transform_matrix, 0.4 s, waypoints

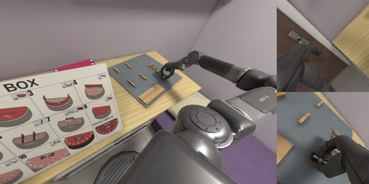R 307 -607 40, 0 -1 -100, 100 0 0, 16, tips 15 32 124, 24 63 125, 6 64 124, -10 42 56, -22 42 51. L 658 376 281, -1 0 -100, -89 45 1, 96, tips 15 13 123, 23 -104 125, 6 -106 126, -10 -40 66, -21 -39 59. Base. Head -47 43. Camera 144 -62 455, 35 -53 -77, -72 -68 14
right matrix: -0.001 1.000 -0.001 0.307 1.000 0.001 -0.006 -0.607 -0.006 -0.001 -1.000 0.040; gripper: 0.016; thumb: 0.015 0.032 0.124; index: 0.024 0.063 0.125; middle: 0.006 0.064 0.124; ring: -0.010 0.042 0.056; little: -0.022 0.042 0.051
left matrix: -0.454 -0.891 -0.012 0.658 -0.891 0.454 0.004 0.376 0.002 0.012 -1.000 0.281; gripper: 0.096; thumb: 0.015 0.013 0.123; index: 0.023 -0.104 0.125; middle: 0.006 -0.106 0.126; ring: -0.010 -0.040 0.066; little: -0.021 -0.039 0.059
base: 0.000 0.000 0.000
head: -0.826 0.755

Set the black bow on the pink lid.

right matrix: 0.001 1.000 -0.002 0.334 1.000 -0.002 -0.006 -0.574 -0.006 -0.002 -1.000 0.074; gripper: 0.001; thumb: 0.017 0.042 0.121; index: 0.023 0.057 0.123; middle: 0.006 0.059 0.122; ring: -0.010 0.042 0.057
left matrix: -0.454 -0.891 -0.012 0.657 -0.891 0.454 0.002 0.376 0.004 0.012 -1.000 0.281; index: 0.023 -0.105 0.125
